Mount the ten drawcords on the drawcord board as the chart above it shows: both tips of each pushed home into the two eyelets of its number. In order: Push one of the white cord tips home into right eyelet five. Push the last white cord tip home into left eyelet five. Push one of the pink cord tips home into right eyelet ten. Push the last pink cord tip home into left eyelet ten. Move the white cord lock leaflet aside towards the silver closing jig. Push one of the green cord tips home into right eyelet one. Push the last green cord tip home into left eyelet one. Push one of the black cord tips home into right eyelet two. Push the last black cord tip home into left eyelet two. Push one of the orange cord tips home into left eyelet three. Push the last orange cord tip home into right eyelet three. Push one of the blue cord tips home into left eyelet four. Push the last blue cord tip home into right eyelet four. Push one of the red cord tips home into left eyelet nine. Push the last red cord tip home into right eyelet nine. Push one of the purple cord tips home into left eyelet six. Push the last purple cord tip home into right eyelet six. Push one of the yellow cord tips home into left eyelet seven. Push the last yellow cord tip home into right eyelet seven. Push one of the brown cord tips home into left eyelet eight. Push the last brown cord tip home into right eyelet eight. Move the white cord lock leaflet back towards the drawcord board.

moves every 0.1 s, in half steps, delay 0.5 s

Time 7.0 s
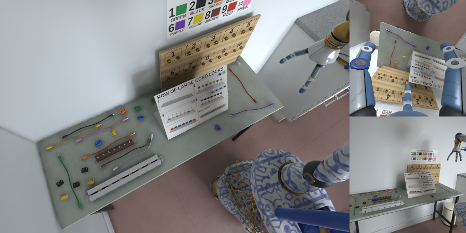C566 R628644359500600500405500469142t500418647i571541647m429541647e654618291

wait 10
R500496500t500506500i495497500m505497500
R500494500t500512500i490494500m510494500
Ri490494500m510494500
Rt500509499i491495499m509495499
Rt500506500i491495500m509495500
Rt500506500i490495500m510495500
R500498500t500506500i490494500m510494500
R500492500t500507500i490494500m510494500e500492500
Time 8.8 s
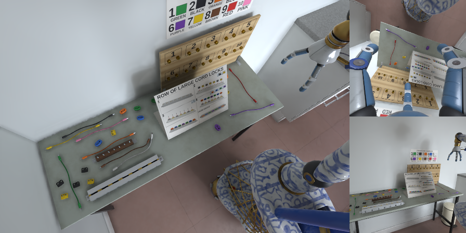C566 R628644359500600500405500469127t500428647i562536647m438536647e654618291

R500480500t500507500i490494500m510494500e500480500
R500466500t500508500i490494500m510494500e500466500
R500454500t500508500i490494496m510494496e500460502
R500444500t500509500i490494492m510494492e497458507
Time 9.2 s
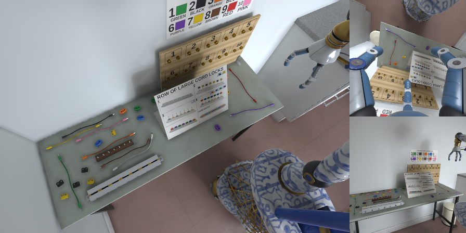C566 R628644359500600500405500469106t500436647i551530647m449530647e654618291

R502450500t500509500i490494489m510494489e499458504
R500456500t500509498i490494489m510494489e500458500
R500460500t500511493i490495493m510495493e500458498
R500458500t500512489i497498496m503498496e500458500
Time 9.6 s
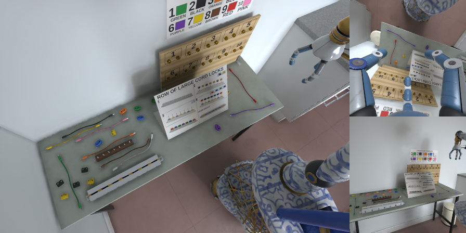C566 R628637359500600500405500469081t500445647i539523646m461523646e654612292

R500458500t500513488i498499499m502499499e502458500
R500456500t500511492i498499500m502499500e500458500
R500458500t500507498i498499499m502499499e500458500
R500460500t500500504i492496497m508496497e500458498
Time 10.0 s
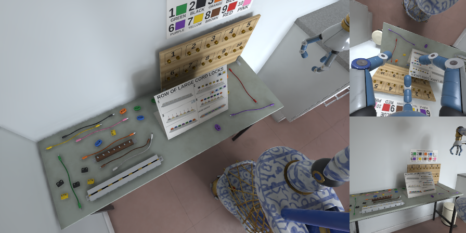C566 R628627359500600500405500469054t500457645i527515634m473515634e653603292

R502460500t500505499i485491491m515491491e500458498
R500462500t500497499i500500501m500500501e502458498
R500470500t500503497e503456493
R500484500e503472493
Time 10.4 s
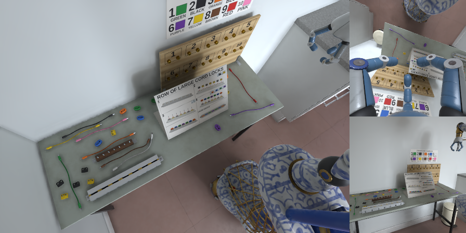C566 R628618359500600500405500469040t500471633i524514633m476514633e653594293

Rt500502499
hold
hold
hold
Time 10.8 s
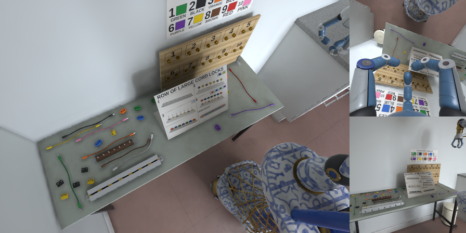C566 R628610359500600500405500469032t500471634i519511631m481511631e654585292

R500496500t500497500i503502500m497502500
Rt500493502i508504503m492504503
Rt500490507i512507510m488507510
Rt500485513i514508513m486508513
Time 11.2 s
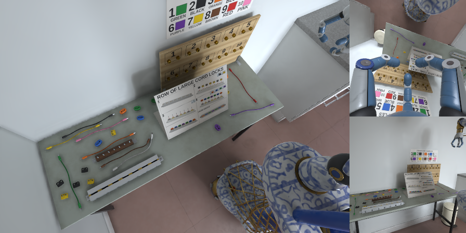C566 R628610359500600500405500469037t500473633i522513633m478513633e654584291

hold
Ri505503505m495503505
hold
B500505500
R500498500t500499500 B499514500
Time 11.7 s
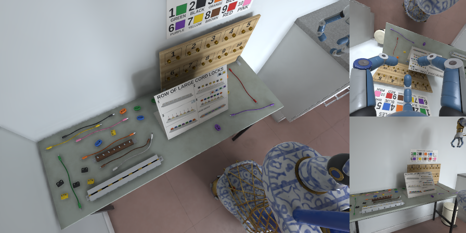C566 R628609359500600500405500469055t500465637i531518639m469518639e654584292

B499524500
B498532500
B498539500
B498543500
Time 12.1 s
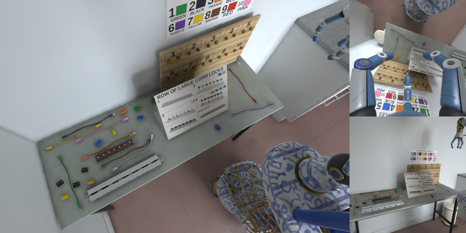C566 R628609359500600500405500469074t500456646i539523646m461523646e653584291

B498545500
R500500500 B497544500
B497541500
B498535500
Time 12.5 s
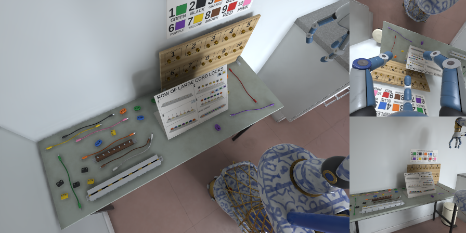C566 R617609356500600500405499469074t500455647i539523646m461523646e641584287

B499528500
B499518500
B500508500
hold
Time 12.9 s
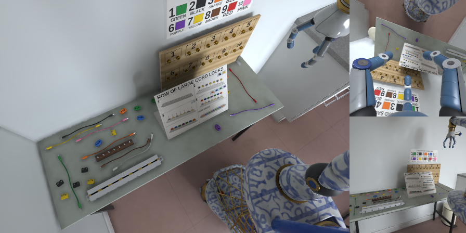C566 R600609349500600500405500469074t500455647i539523646m461523646e624584280

hold
hold
hold
hold
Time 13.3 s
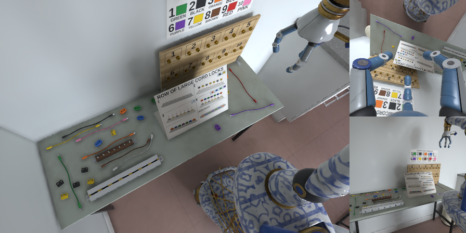C566 R590609345500600500405500469074t500455647i539523646m461523646e616584278

hold
hold
R500500500
R489508506500498502500
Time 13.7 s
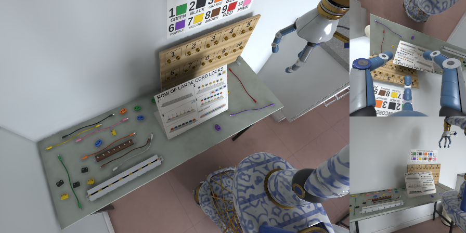C566 R590609345500600500405500469074t500455647i539523646m461523646e616584278

R462526520499496506500
R423552538496494513500
R380580552492492517500e457522553
R338610552491490524500e436532558
R298640542490492528500e416544559
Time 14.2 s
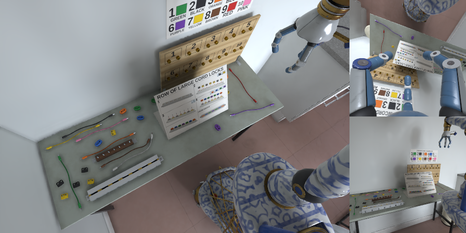C566 R590609345500600500405500469074t500455647i539522646m461522646e616584278

R269666522488498528500e399558553
R252688494488502528500e382570539
R250706464487508524500e371582519
R262716434491514520500e366590495
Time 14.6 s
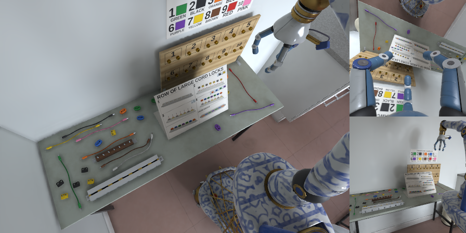C566 R571622353490599495407489465074t500455647i539523646m461522646e607588288

R287720414494518517500e370594471
R322714401498520512500e382596451
R360700399503520508500e398592436
R398676408507520505500e417584431
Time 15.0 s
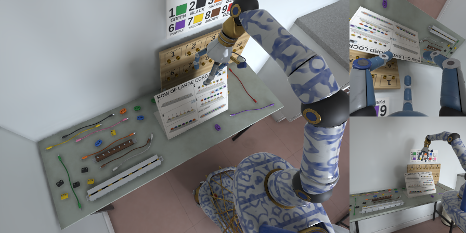C566 R522659355473595485411470466074t500455647i539523646m461522646e583604298

R428646422509516505500e438572432
R453610438509512505500e457554444
R474574459508510503500e474534459
R489538479e487518478
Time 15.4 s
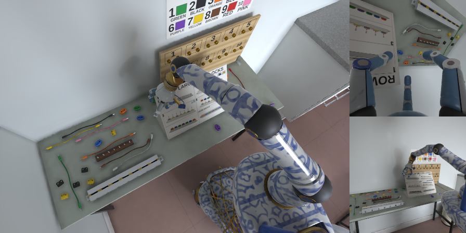C566 R480704336465592484410462479074t500455647i539523646m461522646e557626291

hold
R500500500
hold
hold
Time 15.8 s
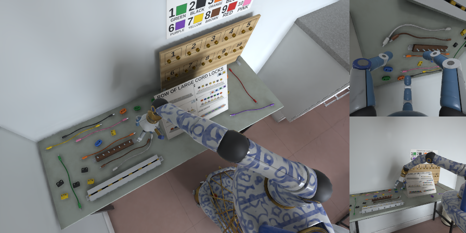C566 R467732322462592492409461486074t500455647i539523646m461522646e547639279

R502510498
R504526497
R505542495
R505550493
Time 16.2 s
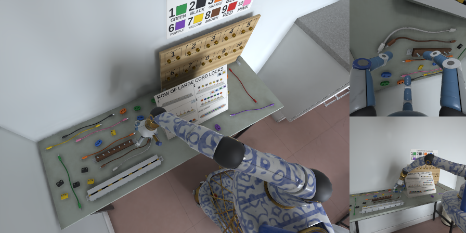C566 R466735320462592495409461487074t500455647i539523646m461522646e546639278

R506544497500502500500
R505532503
R503520510
R502510516
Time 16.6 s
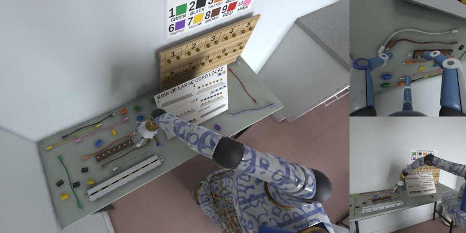C566 R467740320462592495409461487074t500455647i539523646m461522646e546641279

R503504524
R504500528
R504500526
R503500520
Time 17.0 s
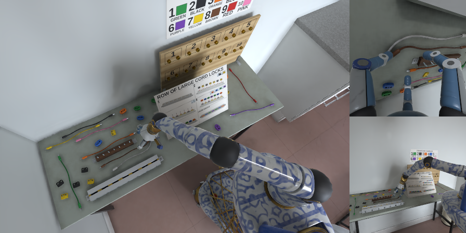C566 R467748320462592495409461488074t500455647i539523646m461522646e545645280

R502498512
hold
hold
hold
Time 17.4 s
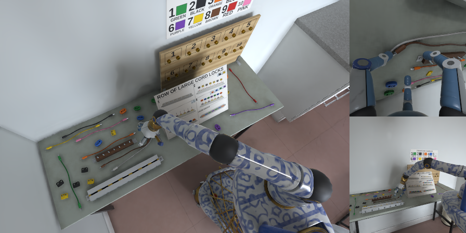C566 R468749325462592495409461488074t500455647i539523646m461522646e545648284

R500492498t500505495i495497495m505497495
R497484496t500509490i490494488m510494488
R497470496504494499500t500512487i489494487m511494487
R497462494510486497500t500512490i491495490m509495490e497482478
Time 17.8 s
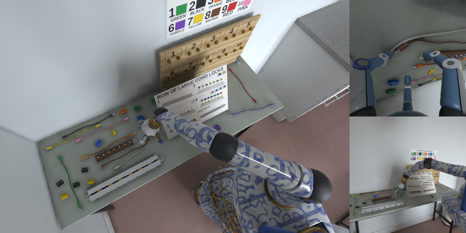C566 R468748327462592495409461488074t500455647i539523646m461522646e546648285

R501466496523468489500i491495496m509495496
R505474495536450483500i491495499m509495499
R514486498547434473500t500502500i496497500m505497500
R518498501553420464500t500504500i496497500m505497500
R521504503552412456500t500506500i497498500
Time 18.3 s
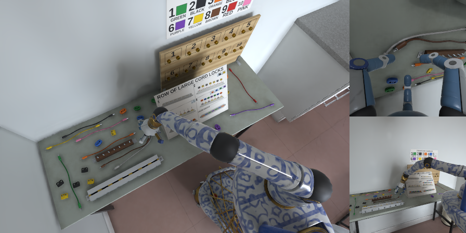C566 R468744326462592496409462485050t500466636i528516635m472516635e546645283

R521506503548414453500t500504500i499500500m500500499e485532452
R520506501541420451500t500505497i494497496m506497496e483538456
R518504499533430453500t500501500i499500500m501500500
R512504500523450462500t500502499i496497498m504498499
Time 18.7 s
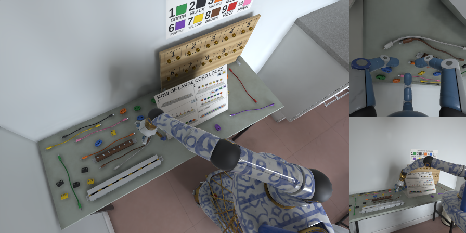C566 R470740326475596509420485442034t500472633i520512633m480512633e544645274

R508504501515470476500t500506497i491495495m508495495
Rt500501500i500499500m500499500
R502500500501496496500t500500501i504502502m496502502
Rt500497503
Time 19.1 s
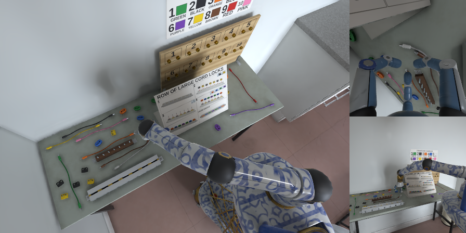C566 R475741327495595531471528409024t500478631i517510631m483510631e541651266

hold
R500502500
R503510504506500501500
R503522510512498500500
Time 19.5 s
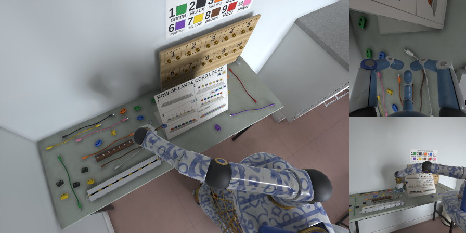C566 R476741327502592539494539408015t500482630i512507629m488507629e540654265

R504538516518496499500
R505550521522496499500
R505548519520496499500
R504536512514498500500
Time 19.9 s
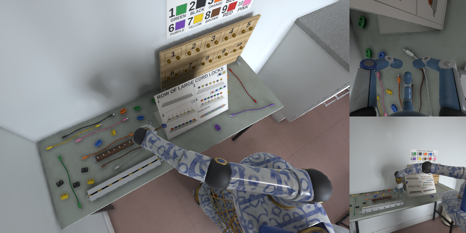C566 R476741327503592539494539408025t500479633i518510632m482510632e540654264

R503528508
R501522506
R501516506
R499508504
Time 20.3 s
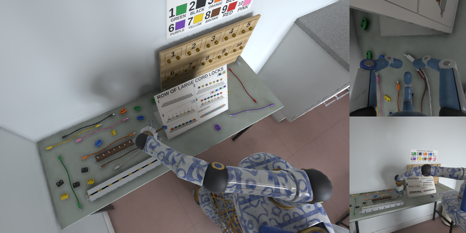C566 R477750331502586551497551414026t500479633i518510632m482510632e539663261

R500504502
hold
hold
R500502500t500506500i496498501m504498501
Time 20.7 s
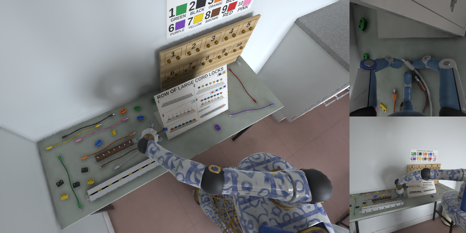C566 R478756333502584555497555416026t500479633i518510632m482510632e539667262

R500504498
R502506498i496498500m504498500
R502506500t500504500i495498500m505498500
R500506502t500504500i495499500m505499500
R500508502t500504500i495499500m505499500
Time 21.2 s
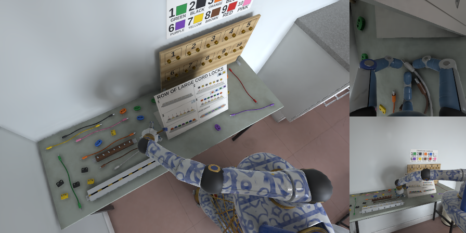C566 R478756333502584555497555416025t500479633i518510632m482510632e539668262

Rt500499500i495499500m505499500
Ri500501500m502499500
R500500500t500502498i496499497m503499497
R500490502498500500500t500504497i494499496m504499496
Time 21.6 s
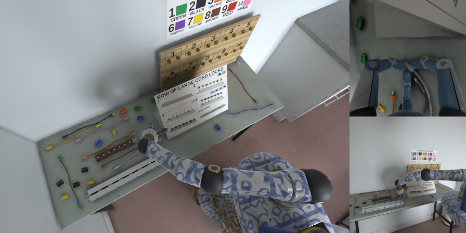C566 R478757333502584554497554416014t500486633i514506633m486506633e539668262

R498472500492500501500m505499496
R495458497482500501500t500503499i493498496m506498496
R493460495476500502500i493497495m508497495
R493470497478500501500t500502500i492497495
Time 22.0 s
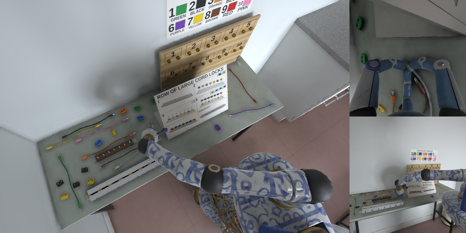C566 R478757333502584554497555416010t500486633i512505633m489505633e539668262

R495482497486500500500i491497494m509497494
Rt500502499m510497494
hold
R502500500
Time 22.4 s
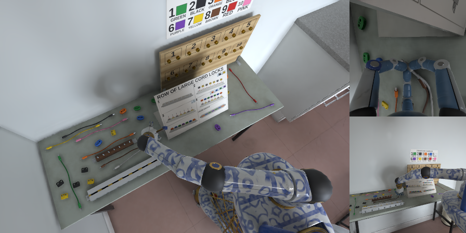C566 R477751332501588547497547412008t500490630i511505632m489505632e540660266

Rm510497493
hold
Rt500501500i490497493
R500490500500502502500
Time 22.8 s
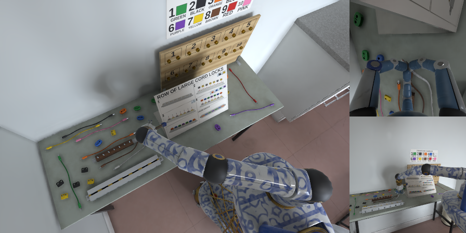C566 R476748332501592540497540408007t500490631i511505632m489505633e540659269

R500476502501506504500e499488490
R498450502501512508500m510498493
R497424505502516512500t500500501
R497400505502522516500i489498493
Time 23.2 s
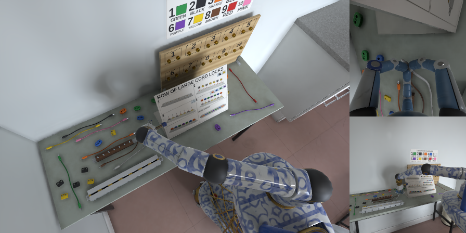C566 R476748331501592540497540408007t500491630i512505632m489505633e540658269

R497384507503528518500
R495378509503536524500
R491376509504544530500e515446482
R490378512502554538500m510499493e515454480
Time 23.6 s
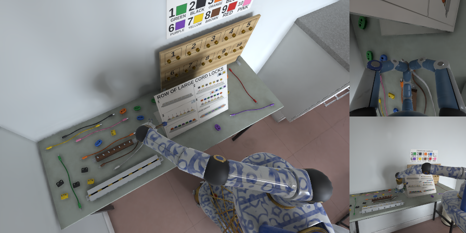C566 R476741332500592540490540409006t500491630i512505632m489504632e541652266

R488380514501564546500
R488392516499564549500t500500501
R488406514498558545500
R492430511499544535500
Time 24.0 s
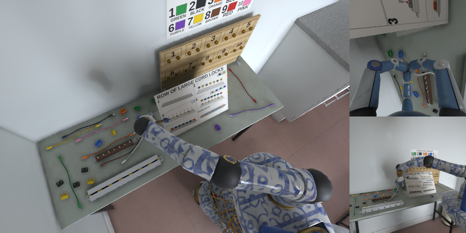C566 R474716334494590543463538415007t500491630i511505632m489504632e544638263

R495456507499528522500i489498493m511499493
R498478502500514512500t500499502
hold
hold
